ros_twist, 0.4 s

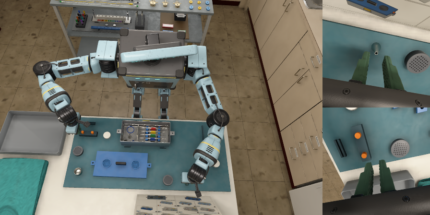R 407 -396 165, 1 0 -100, 100 0 1, 12. L 653 234 86, 1 -1 -100, -1 -100 1, 25. Base. Camera 892 14 1358, -48 4 -88, -2 100 5

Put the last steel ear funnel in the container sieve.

right_twist: {linear: {x: 0.000, y: 0.000, z: 0.000}, angular: {x: 0.00, y: 0.00, z: 0.00}}
right_gripper: {position: 0.012}
left_twist: {linear: {x: -0.002, y: -0.002, z: -0.081}, angular: {x: 0.00, y: 0.00, z: 0.00}}
left_gripper: {position: 0.025}
cmd_vel: {linear: {x: 0.000, y: 0.000}, angular: {z: 0.000}}
